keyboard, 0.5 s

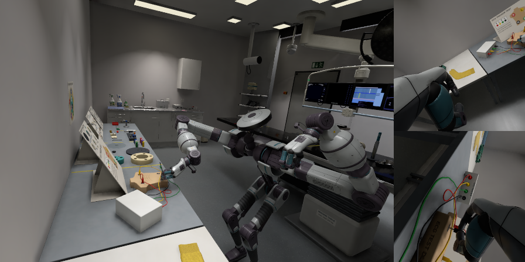R -182 582 1192, -93 36 12, -12 2 -99, 0, tips 25 45 133, 27 70 135, 9 56 78. L 444 329 821, 0 100 0, 85 0 52, 9, tips 24 -37 133, 26 -79 135, 8 -54 93. Base. Camera 663, 2 22 97, 100 -9 0

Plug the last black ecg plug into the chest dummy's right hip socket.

R> f8
